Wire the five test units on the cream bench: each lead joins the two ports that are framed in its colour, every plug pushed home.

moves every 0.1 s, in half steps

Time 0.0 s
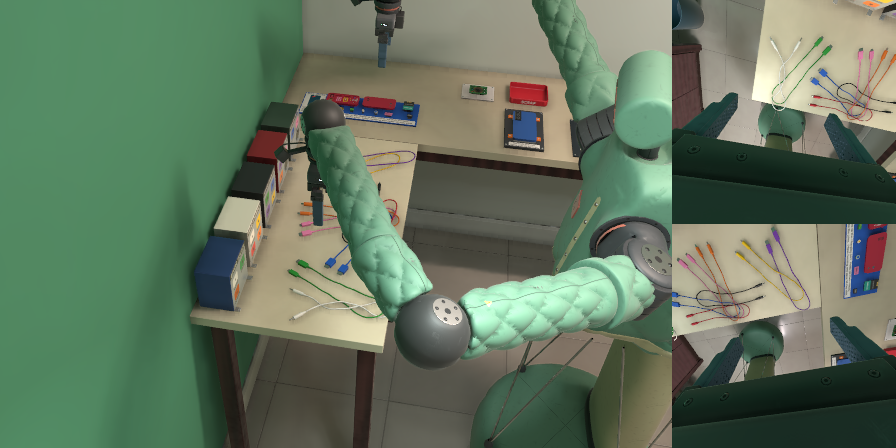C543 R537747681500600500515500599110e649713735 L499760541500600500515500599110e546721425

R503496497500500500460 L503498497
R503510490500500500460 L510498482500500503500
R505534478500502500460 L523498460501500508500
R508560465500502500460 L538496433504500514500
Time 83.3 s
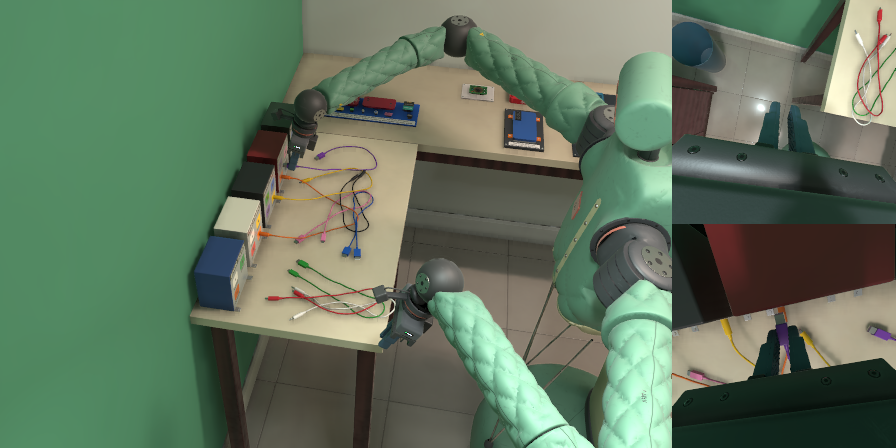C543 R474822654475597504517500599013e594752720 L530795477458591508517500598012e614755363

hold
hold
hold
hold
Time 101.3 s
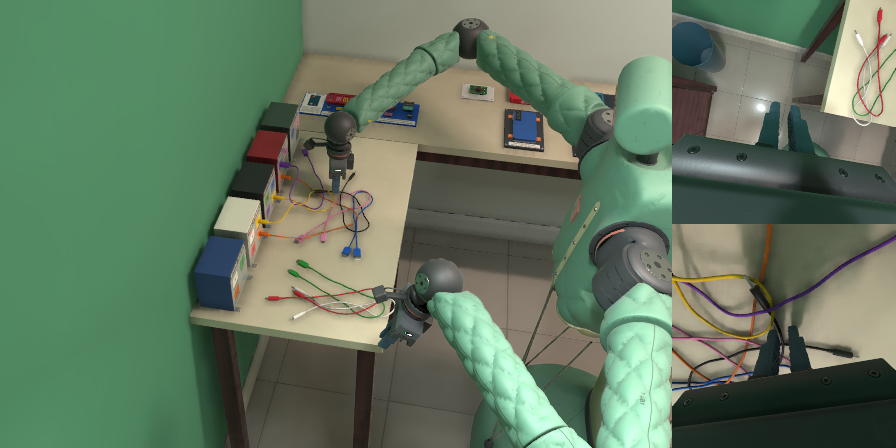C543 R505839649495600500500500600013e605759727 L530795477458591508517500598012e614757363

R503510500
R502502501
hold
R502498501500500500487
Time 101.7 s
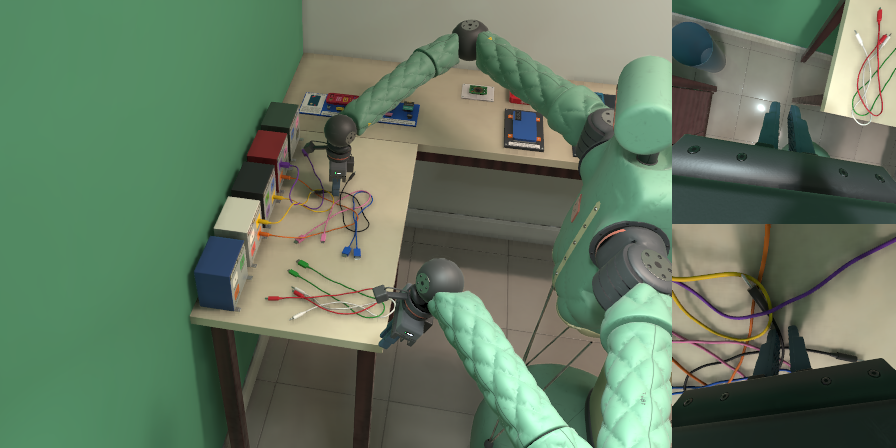C543 R505842649495600500500500600013e604760727 L530795477458591508517500598012e614757363

hold
hold
hold
hold
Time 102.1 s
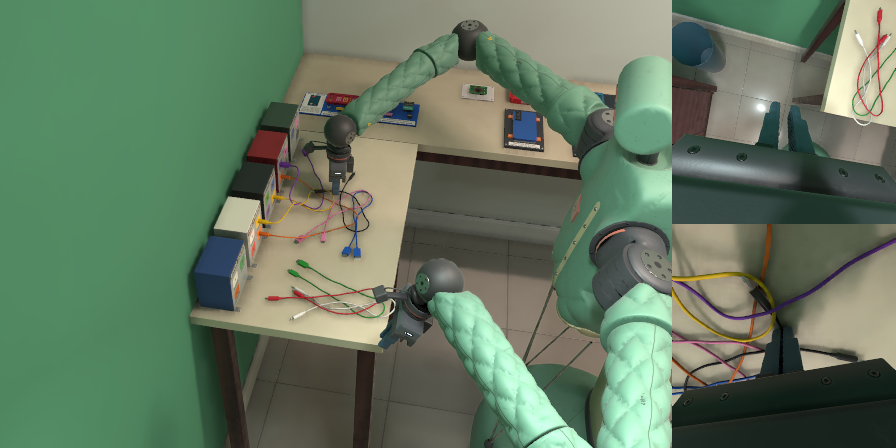C543 R505842649495600500500500600001e604760727 L530795477458591508517500598012e614757363

hold
hold
hold
R503498503
hold
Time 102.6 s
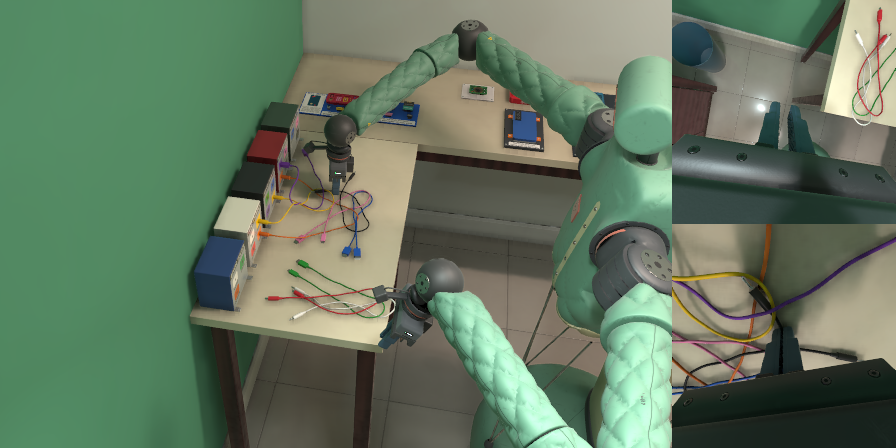C543 R505842649495600500500500600001e604760727 L530795477458591508517500598012e614757363

hold
hold
R518484507500496500500
R532474511500494500500
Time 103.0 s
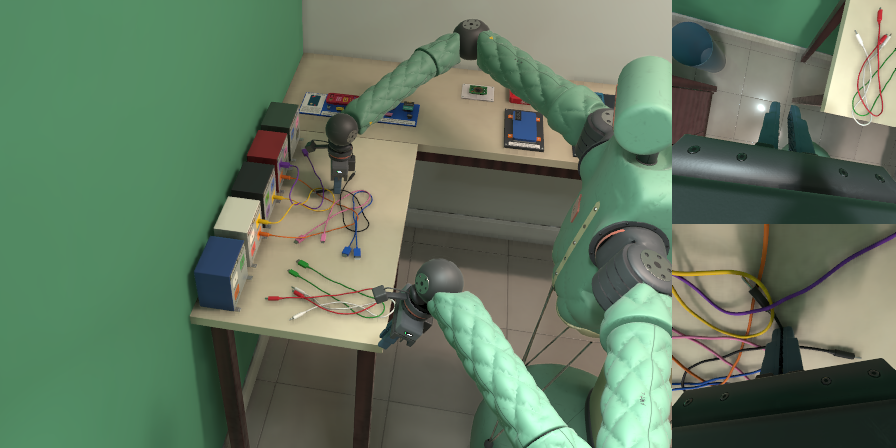C543 R507840650495600500498500600001e605759728 L530795477458591508517500598012e614757363

R545472515500492500500e530490517
R551478517500492500500e534492518
R548484517500492500500e533496517
R542490515500492500500e531500516
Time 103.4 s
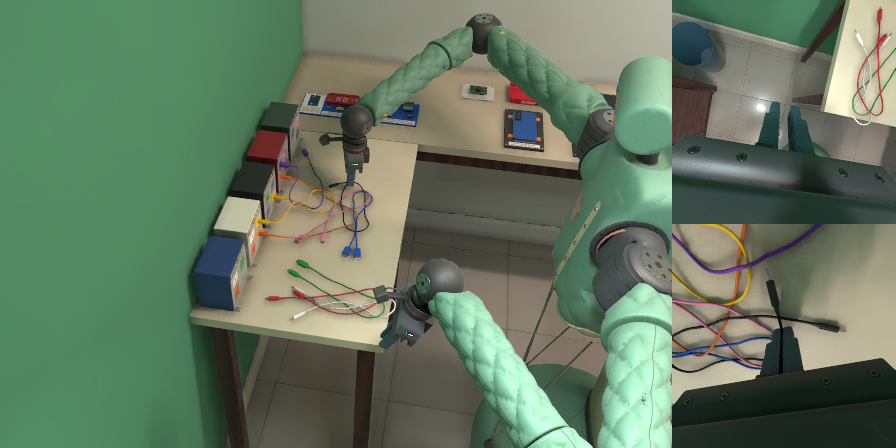C543 R517836653495600500492500600001e614757732 L531795477458591508517500598012e614757363

R526492506
hold
R503496500
hold
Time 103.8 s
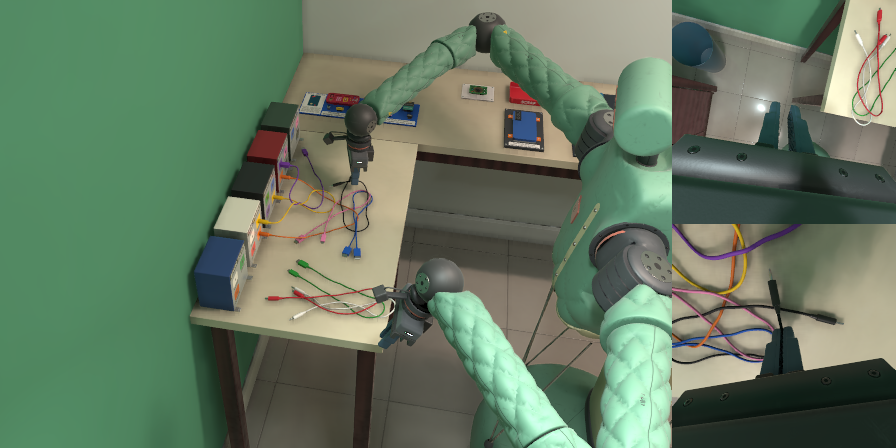C543 R519836653495600500491500600001e617757734 L530795477458591508517500598012e614758363

hold
hold
hold
R513498506500512500500
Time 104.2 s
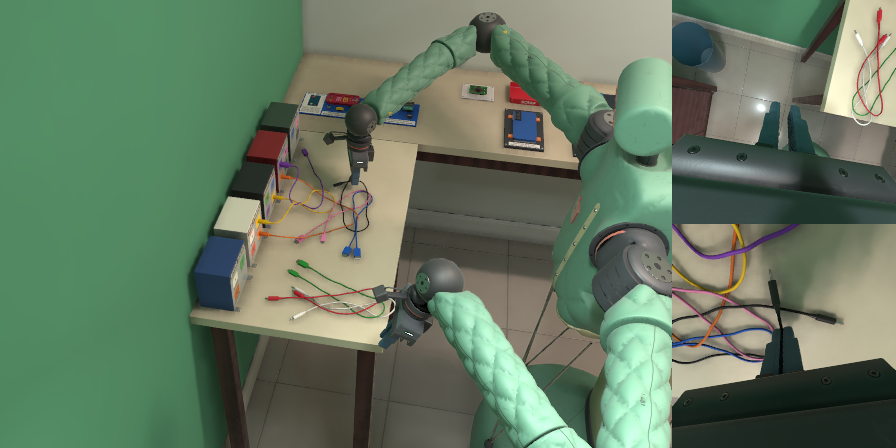C543 R519836654495600500492500600001e617757734 L530795478458591508517500598012e614758363

R525498511500526500500
R531498513500544500500
R529498512500558500500
R528500510500566500500e510500503
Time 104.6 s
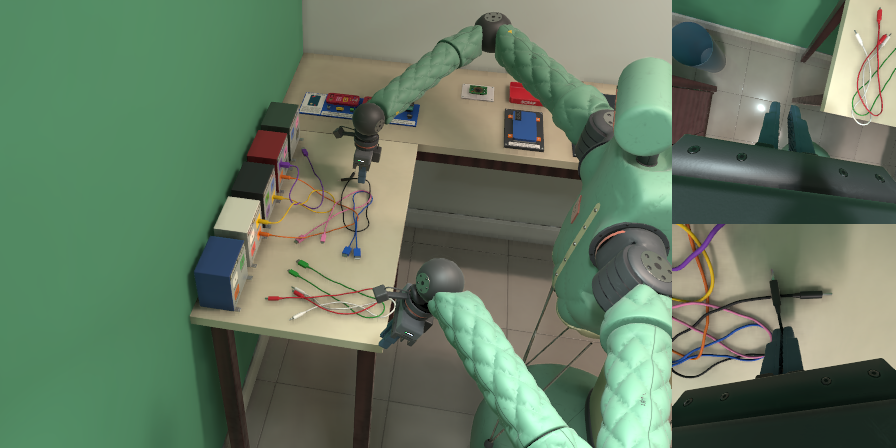C543 R524836656495600501520500598001e621758736 L531795478458591508517500598012e614758363

R526500509500566500500 Le489498504
R525498511500566500500e509506505
R528498510500568500500e510510506
R529510512500568500500e512514505
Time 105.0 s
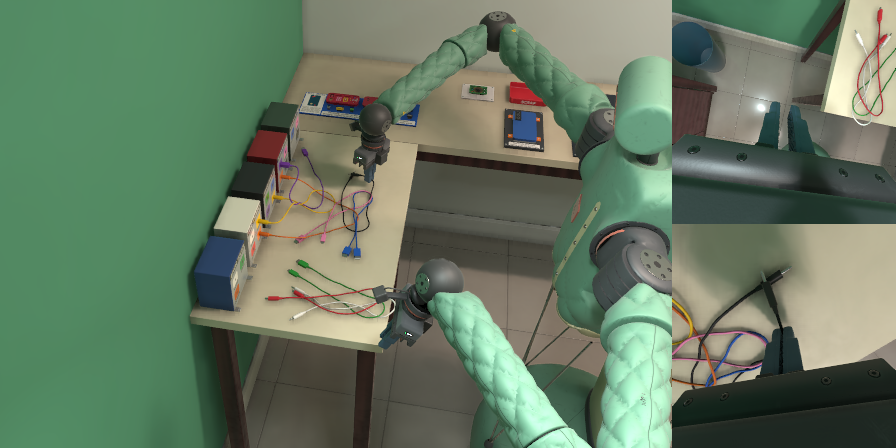C543 R530837658496600504568500573001e625758737 L531795477458591508517500598012e614758363

R524506509500564500500e507506504 Le492500504
R519510508500562500500e502506501
R516510506500556500500
R510518503500542500500
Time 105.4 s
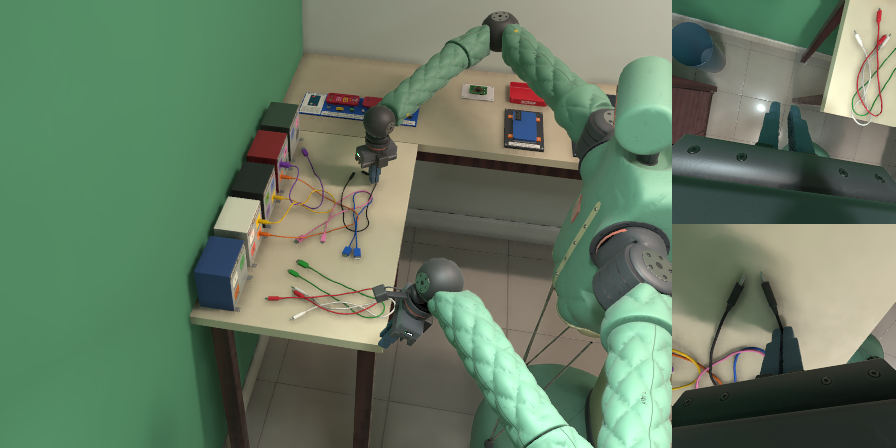C543 R534839659498600505592500539001e627759738 L530795478458591508517500598012e614757363

R504516501500526500514
R500508500500514500500
hold
hold
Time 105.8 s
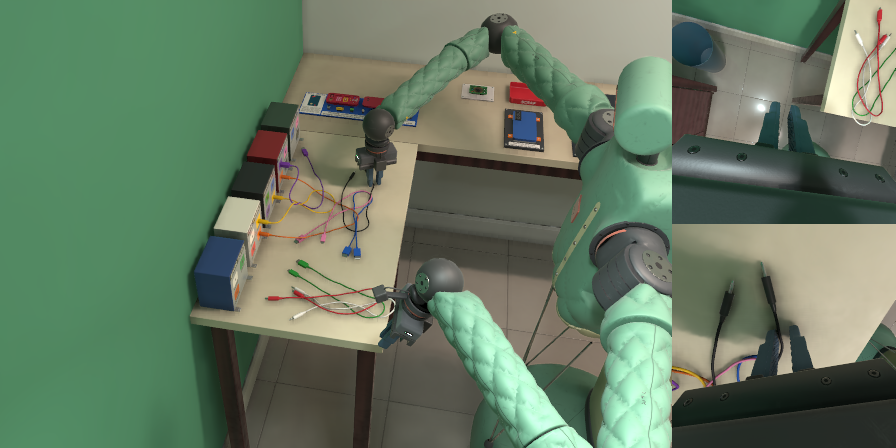C543 R533841659499600505595499530015e627760738 L530795478458591508517500598012e614757363

hold
hold
R491478508503498503500
R475462521506496505500
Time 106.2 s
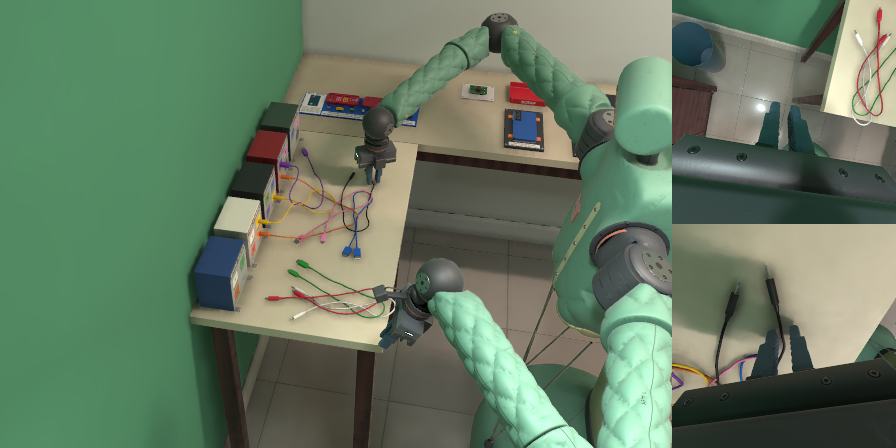C543 R532839660498600507595500531015e627760738 L530795478458591507517500598012e614757363

R448462537513492506500
R425476552518490507512e454486480
R411484559522488508500e450482479 Le491502505
R408488563524488509500e450484476
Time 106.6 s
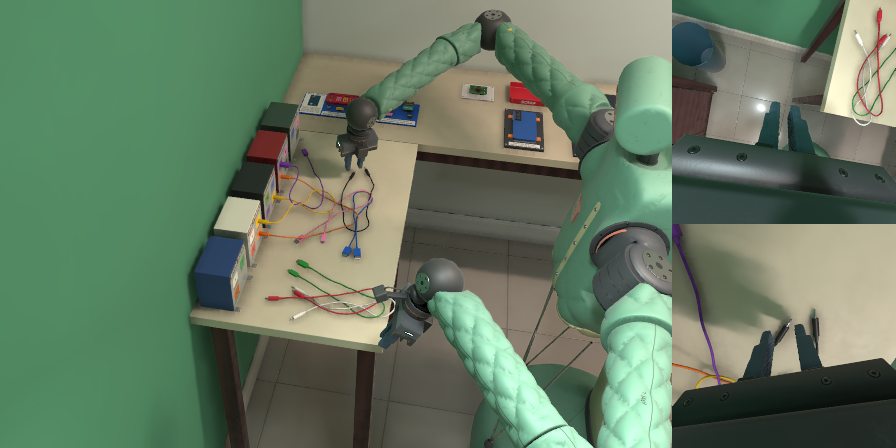C543 R518834670493598517593501537028e621756735 L530795478458591507517500598012e614757363

R412490562524488509500
R410486563522488511500
R409488562524488512500
R410490563522488514500
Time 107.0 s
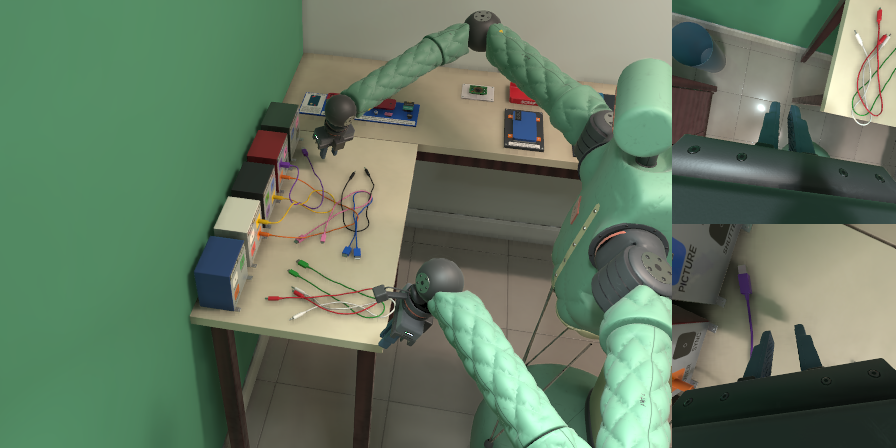C543 R496832684483593533589500546027e613755731 L531795478458591507517500598012e614758363

R414492559521488512500e454494474
R424496553518488510500
R441504539514492509500
R467514524508496506500
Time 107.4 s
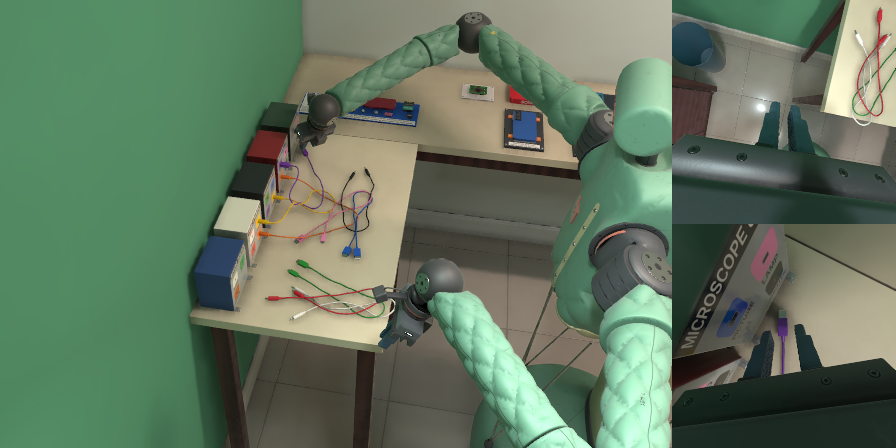C543 R482833694475587542586500552027e606754727 L530795477458591508517500598012e614758363

R485510511505498504500
hold
R502498501
hold
R502500501
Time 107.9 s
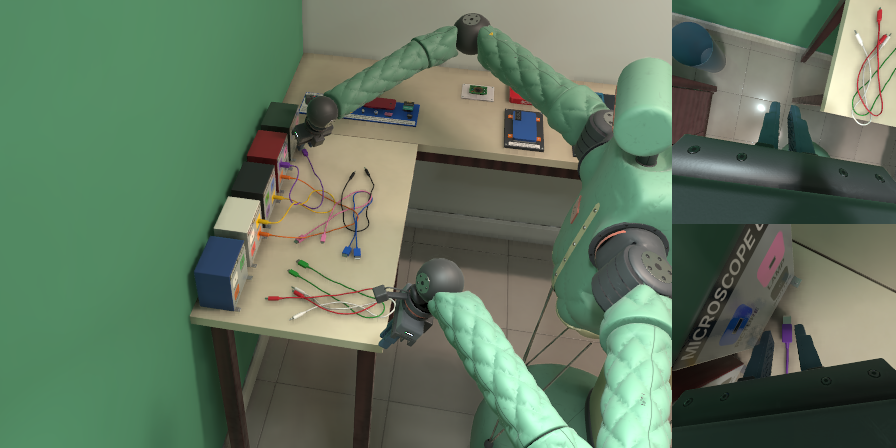C543 R481834694474587543585500552027e605754727 L531795477458591508517500598012e614758363

R503514503
R503528503500502500500
R503530503
R502522501500502500500
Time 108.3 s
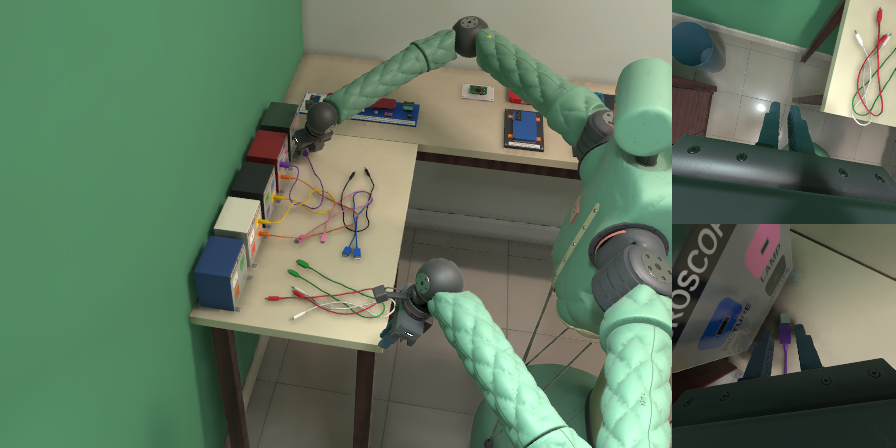C543 R481839695474587543586500551027e604757726 L530795477458591508517500598012e614758363

R502510501
R503502500
hold
R503498500500500500472
hold
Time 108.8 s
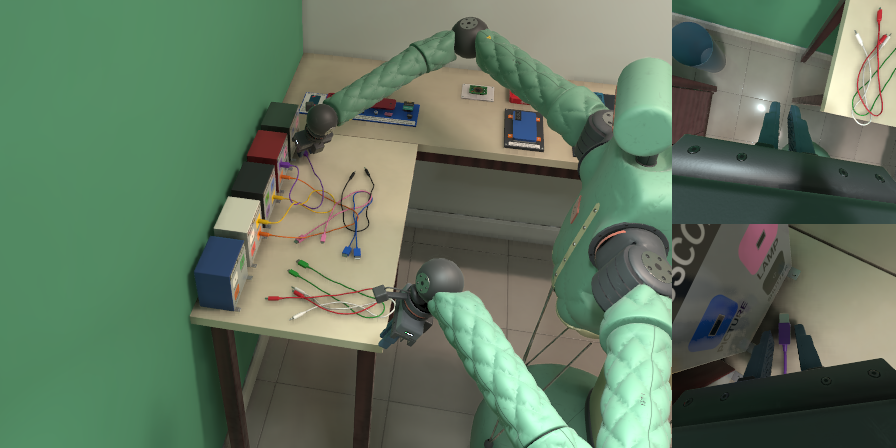C543 R481840695474587543586500551028e604757726 L530795478458591508517500598012e614758363

R502498501
hold
hold
hold
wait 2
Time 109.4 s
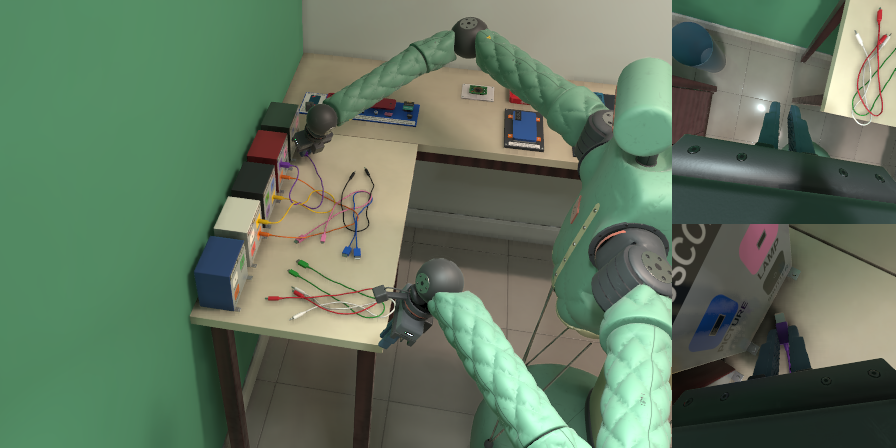C543 R481840695475587543586500551013e604757726 L530795477458591508517500598012e614758363

R506474492499496502500
R512448479499492502500
R523428457499486502500
R531424438500480500500e509470502
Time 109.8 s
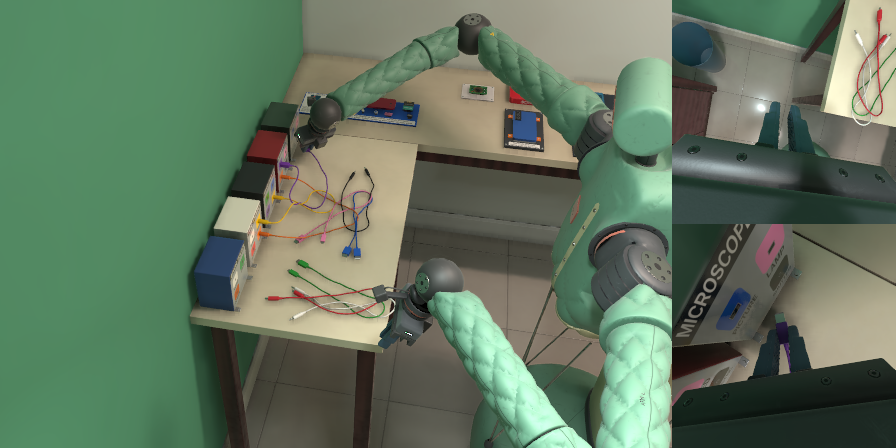C543 R483832690472587541583501556013e607754728 L530795478458591507517500598012e614758363

R536426426500476500500e506468500
R534432422500476500500
R527442415500474500500
R519452406498474499500
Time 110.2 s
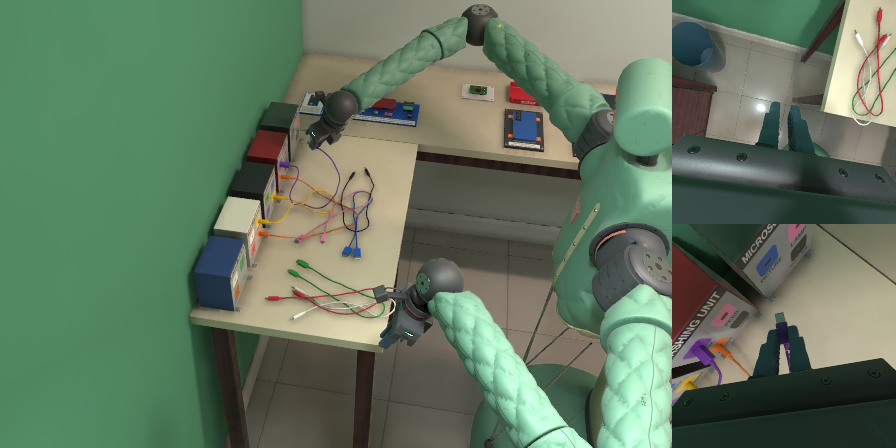C543 R490818674464586536572501570013e609748729 L531795477458591508517500598012e614757363

R505468400498476499500
R494480395500476500500e447482463
R485490391500474500500
R482492391500474500500
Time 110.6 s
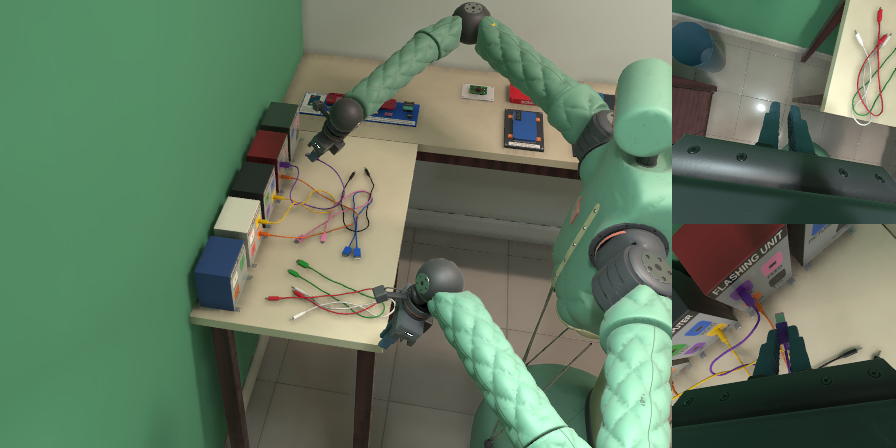C543 R489814652459587529558500581013e601744723 L530795477458591508517500598012e614758363

R474494394500474500500
R464496397500474500500
R451500406500476500500e428500442
R441504414499476502500e429500438
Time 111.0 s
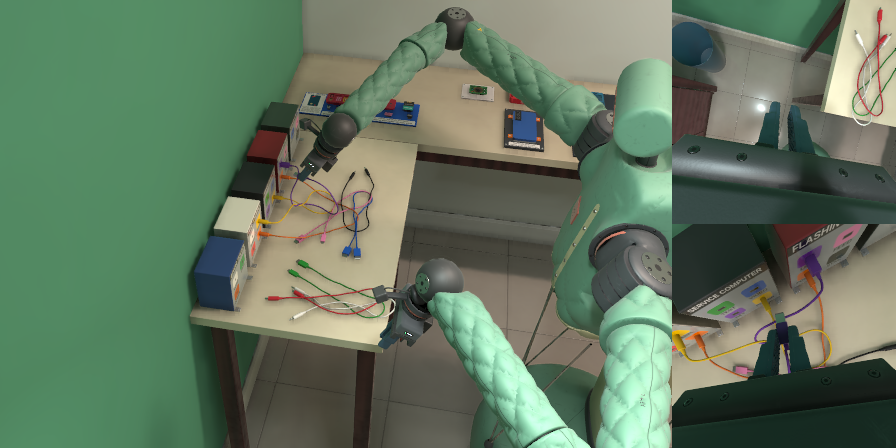C543 R481814630455587521542500591013e588743712 L530795477458591508517500598012e614758364

R438518422499474502500
R442538436499474502500
R461562462499476502500
R481576489499480502500
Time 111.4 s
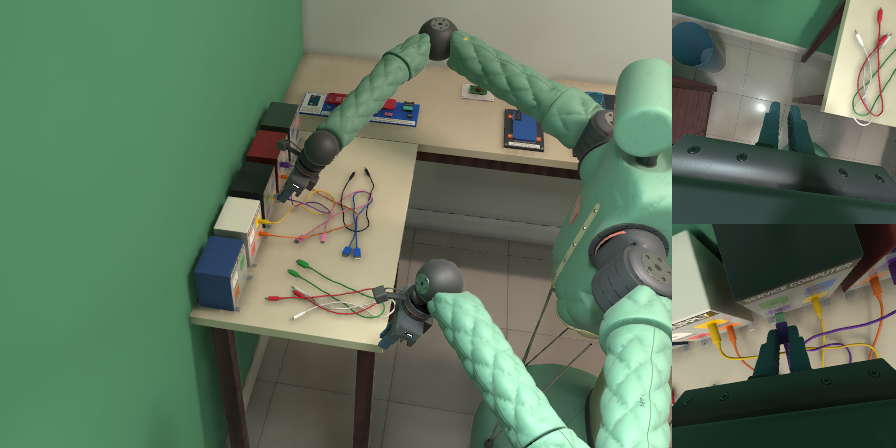C543 R469821616452587513525500597013e577747703 L530795477458591508517500598012e614757364

R495568506499484502500
R498546509
R499522504500496500500
hold
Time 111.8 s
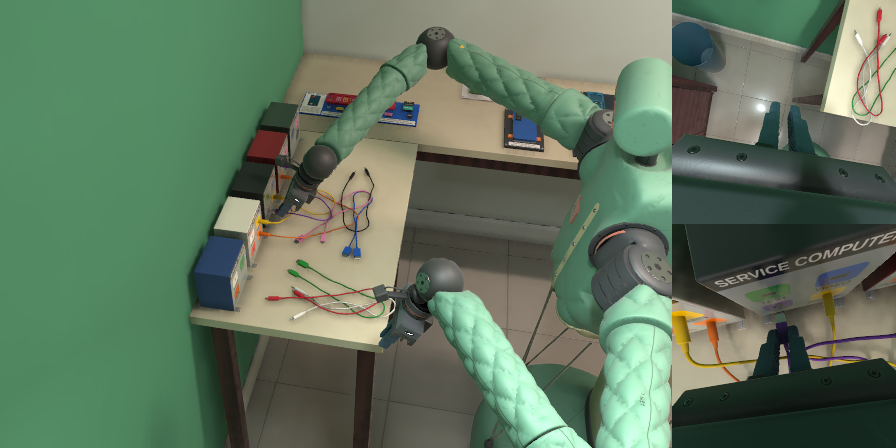C543 R468833617451586508518501598013e577753704 L531795478458591507517500598012e614757363

R503498500
hold
hold
hold
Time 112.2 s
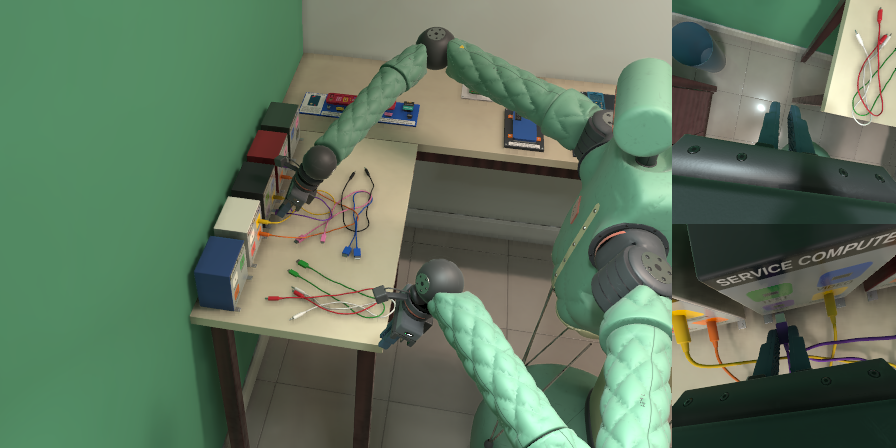C543 R468833617451587509518500598013e577753704 L530795477458591508517500598012e614757363

R502498504
hold
hold
hold
R499496502
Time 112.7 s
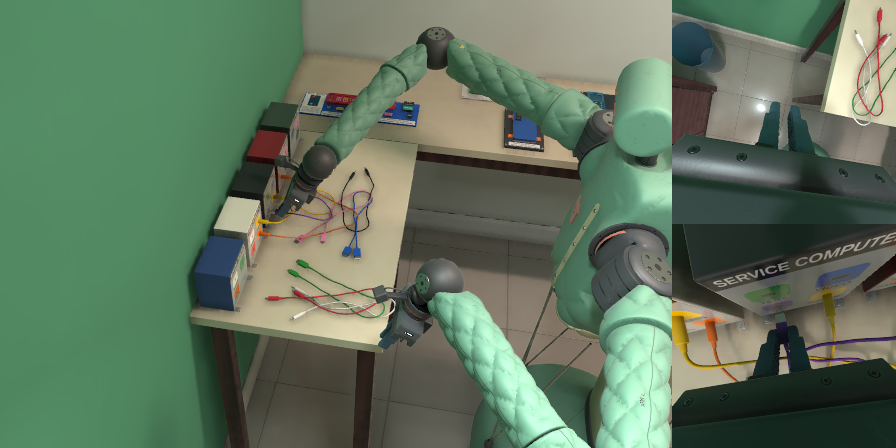C543 R468833617451587509518500598013e577753704 L530795477458591508517500598012e614757363

R496496502
R493496502
R490498502
R489498504
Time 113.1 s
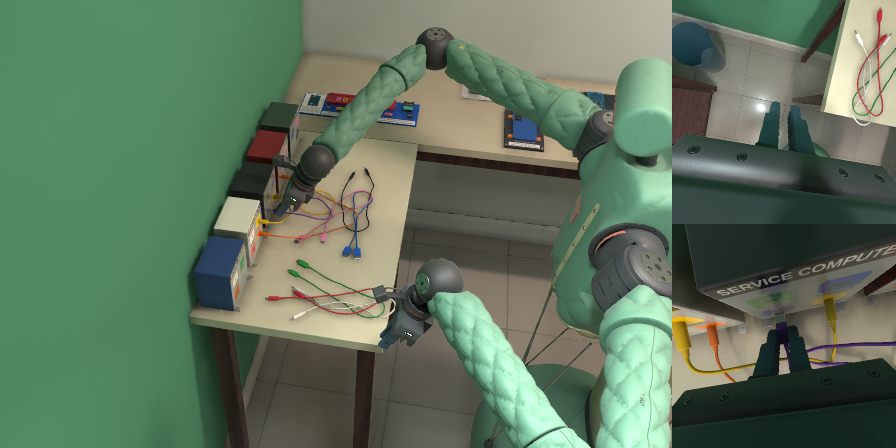C543 R466833617451587509517500598013e576753703 L530795477458591508517500598012e614757363

R489496504
R492496504
R489498504
R486498504
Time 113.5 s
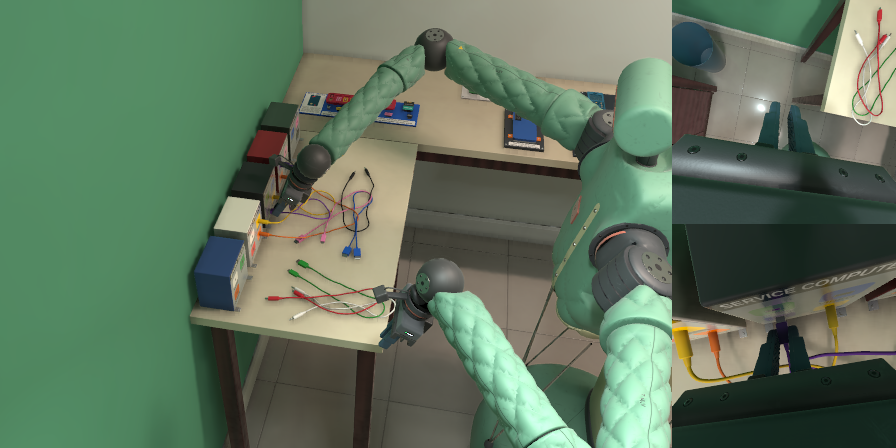C543 R464833617451587509518500598013e575754702 L531795477458591508517500598012e614757364

R486498504
R482498506
R479498506
R479498506
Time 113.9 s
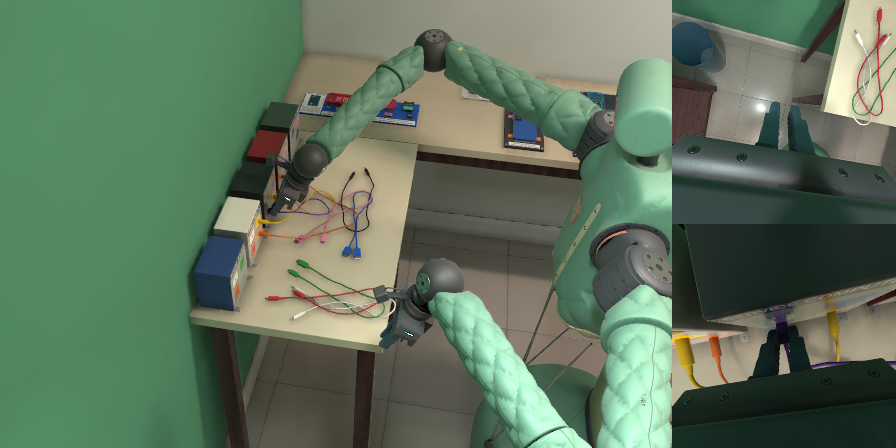C543 R462832618452587508518500598013e574754701 L531795477458590508517500598012e614757364

R478498508
R502498501500500500500
R500498503500500503500
hold
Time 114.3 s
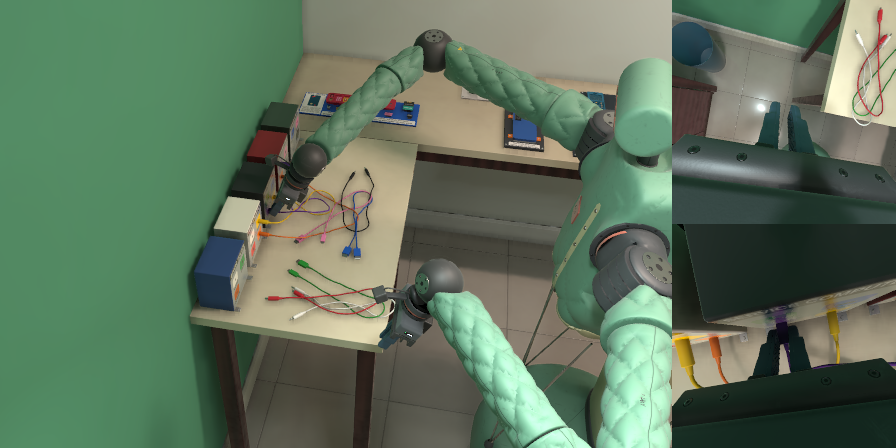C543 R462833618452587509518500598013e574754701 L530795477458591508517500598012e614757364

hold
hold
hold
R502498501500500503500
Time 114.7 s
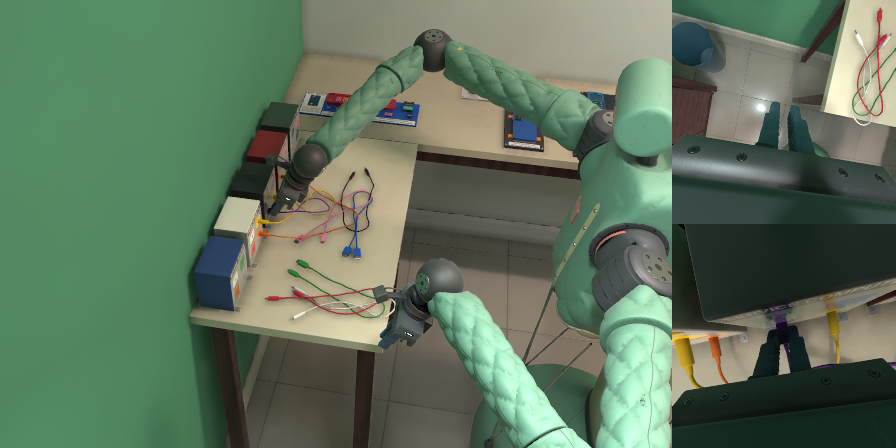C543 R462833618452587509518500598013e574754701 L530795477458591508517500598012e614757363

R504496501
hold
hold
hold
R504496501499500502515
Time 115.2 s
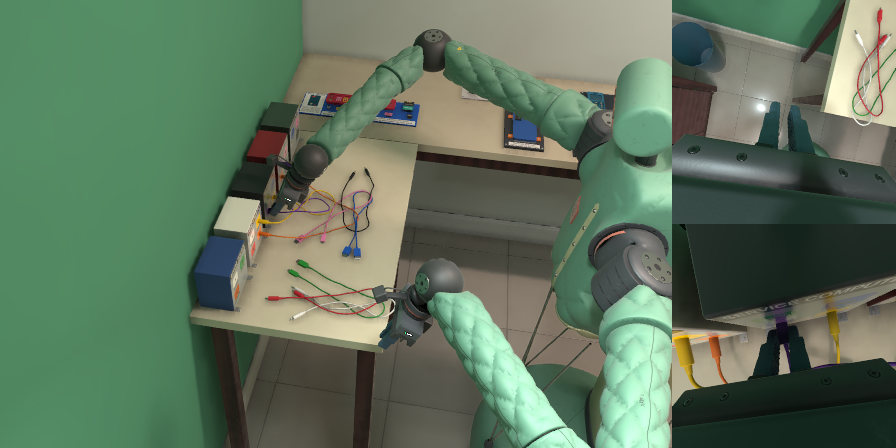C543 R462833618451587509518500598013e575754702 L530795477458591508517500598012e614757363

hold
R504496501500500500500
hold
R504488501
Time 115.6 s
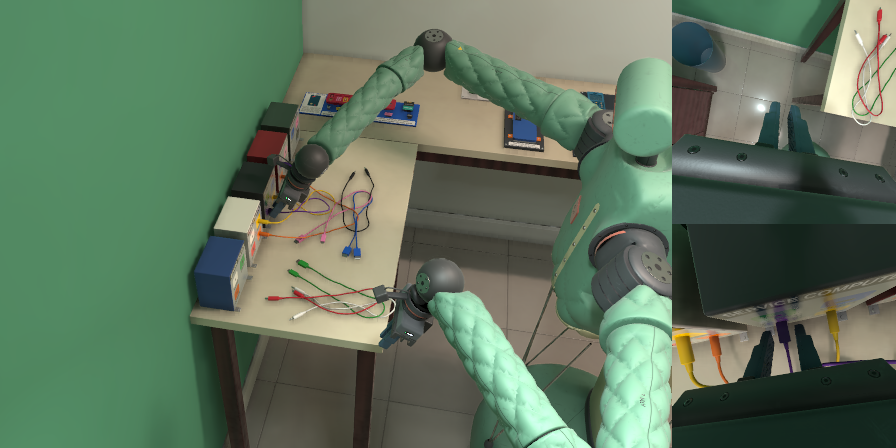C543 R463832618451587509518500598028e575754702 L531795477458590508517500598012e614757363

R507474501
R514456509498512499500
R526444522498530499500
R545452540498550496496
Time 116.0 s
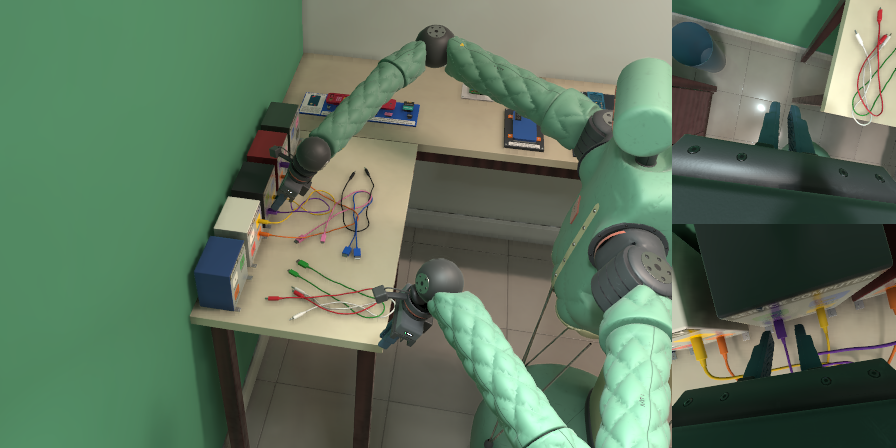C543 R465825619452587513527501596028e577750703 L530795477458591508517500598012e614757363

R563480558498562493500
R574504570497570495500e516498516
R580512575497574495500e517500517
R580514575495574493500
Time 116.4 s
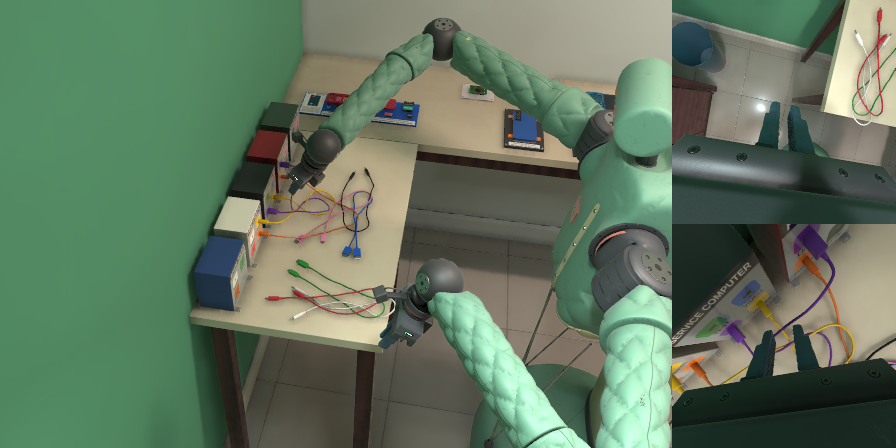C543 R479824632466589531568501573024e581748708 L530795477458591508517500598012e614757364

R580514575494574495500
R580516575495576496500
R580514575494576498500
R577514573493572496500
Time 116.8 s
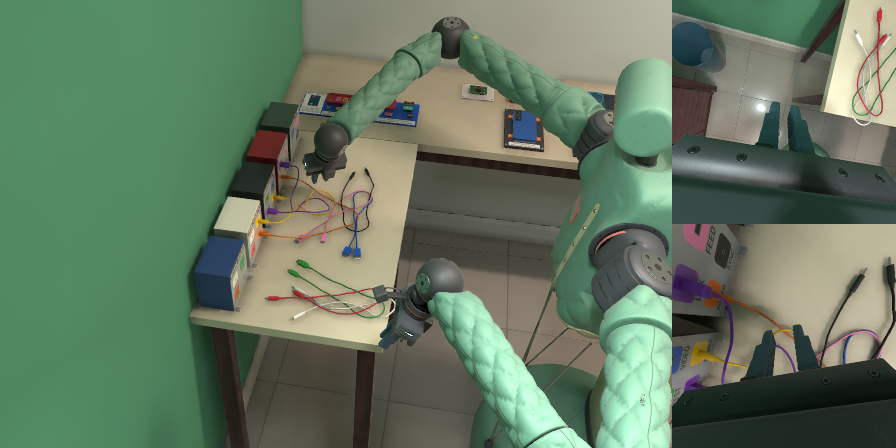C543 R496827648488591539596501528024e589751715 L530795477458591508517500598012e614757363

R580516575493572496500
R577516573493570499500e547520537
R570516566494566500500e549516536
R556516552496554502500e538516527
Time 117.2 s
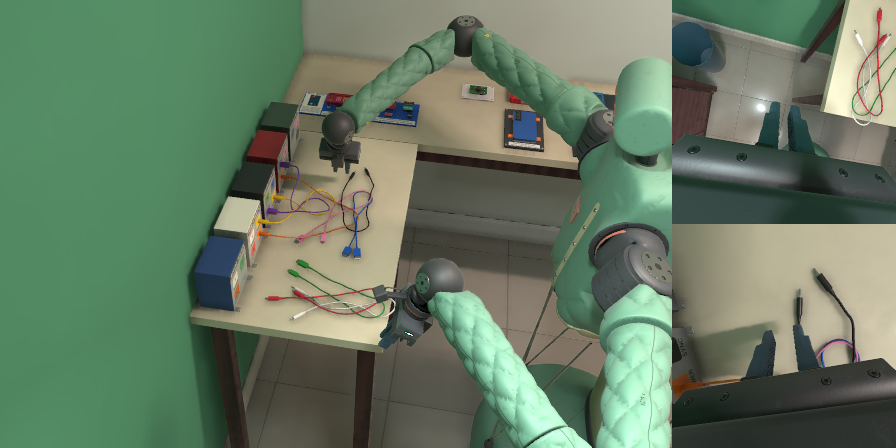C543 R511831663508593535597501477024e601755725 L530795478458591508517500598012e614757363

R539522535497534500500
R523518519498518499500
R511512509
R503500503500502500500
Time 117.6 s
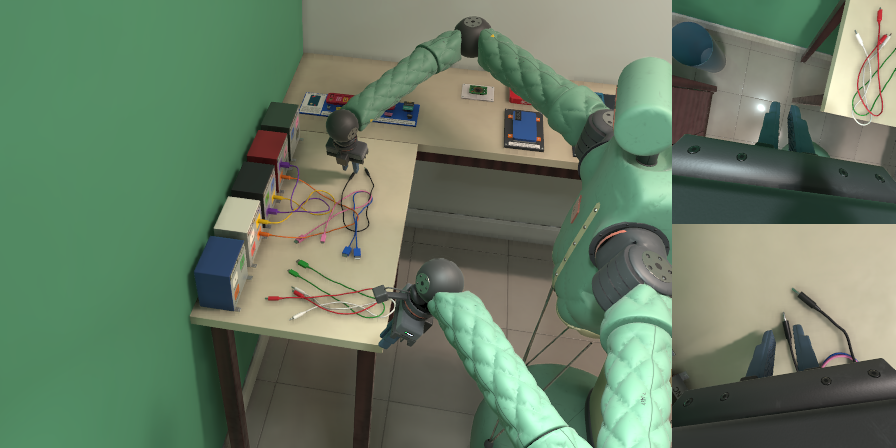C543 R516835667514594532592500461024e606757728 L530795477458591508517500598012e614757363

hold
hold
hold
hold
R501498498
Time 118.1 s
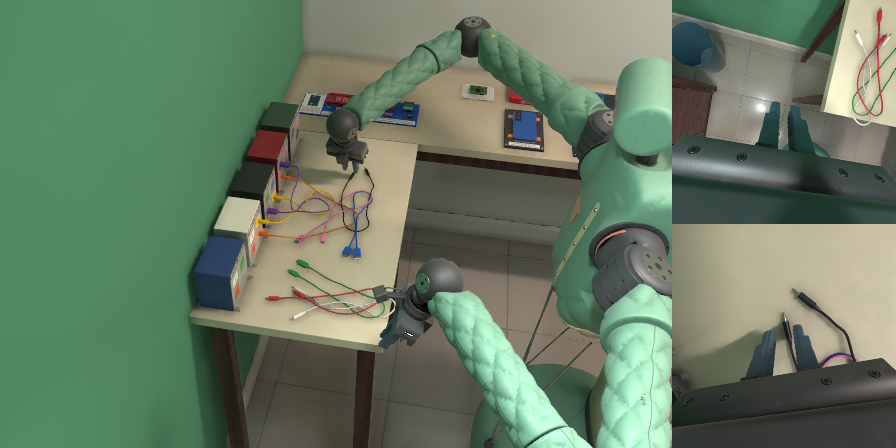C543 R516834668513594532592500461024e606757728 L530795477458591508517500598012e614757363

hold
hold
hold
R504514501
R509528502499498502500
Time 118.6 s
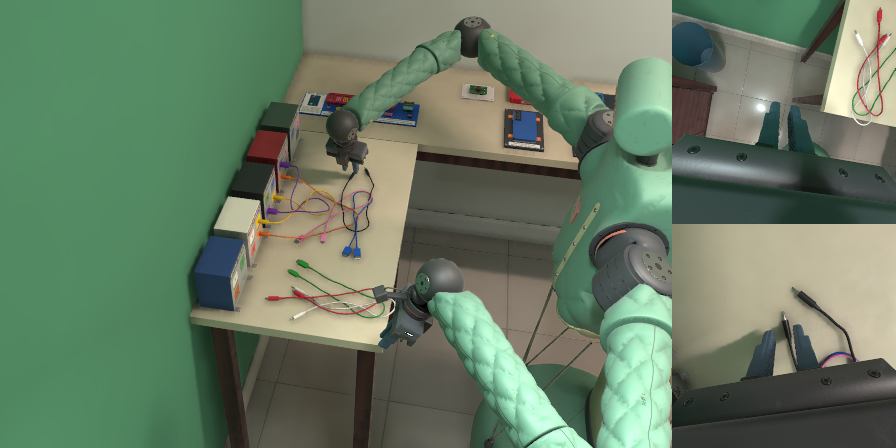C543 R516835667513594532592500461024e606758728 L530795477458591508517500598012e614757363

R509532502
R504524501
hold
R502502501
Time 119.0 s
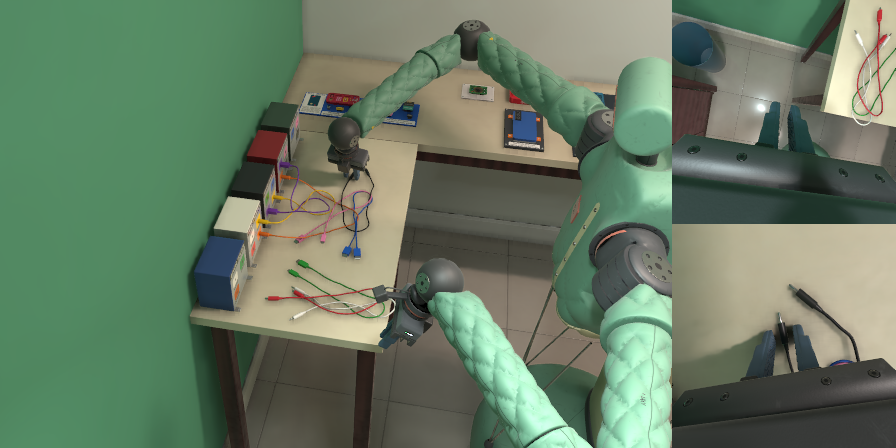C543 R517841667513594532592500462024e606760728 L530795477458591508517500598012e614757363

R502498501500500500476
hold
hold
hold
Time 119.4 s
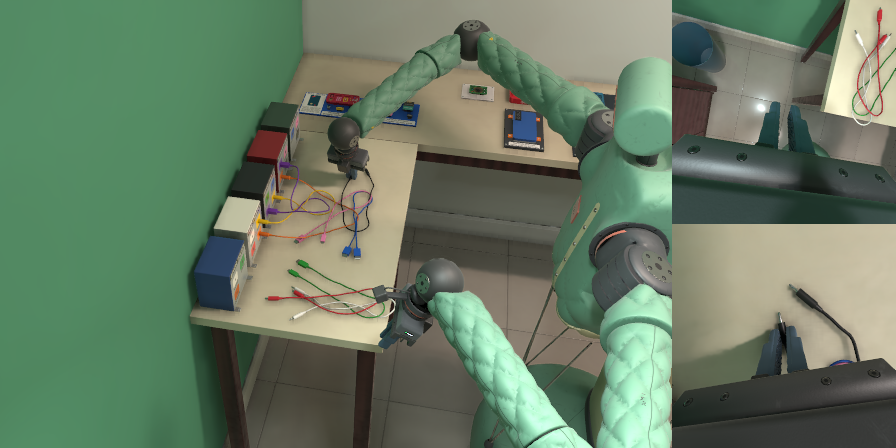C543 R517841667513594532592500462008e606760728 L530795477458591508517500598012e614757363

hold
hold
R496478502500494500500
R486458501498482499500
R469458503498458499500
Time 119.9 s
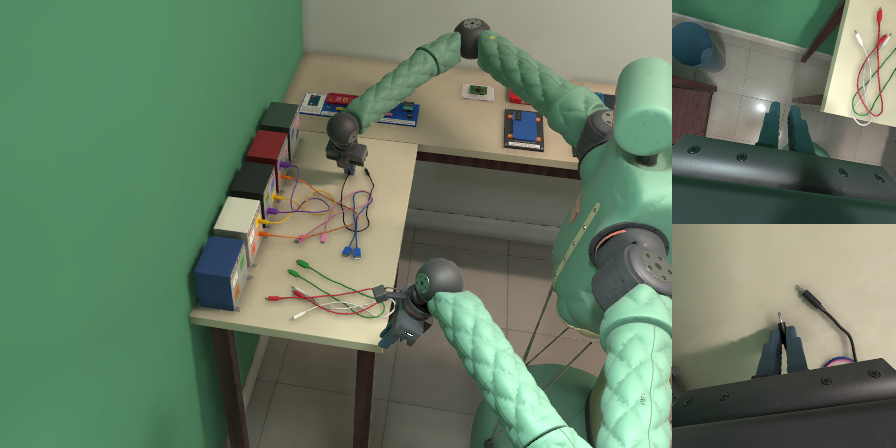C543 R516837667511594532594500467008e606759728 L530795478458591508517500598012e614757363

R456472502500436500500e485484490
R448484503502424501500e486488491
R445488503499422502500e492488494
R445496503499422502500
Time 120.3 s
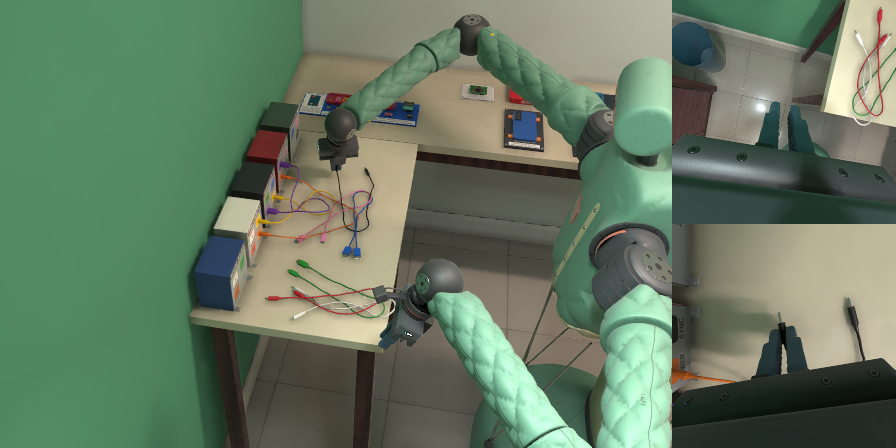C543 R505833668495594534599499517008e605755727 L530795477458591508517500598012e614757363

R445494503500422500500
R445496503500422500500
R445498503499420502500
R445498503499420502500e498502499
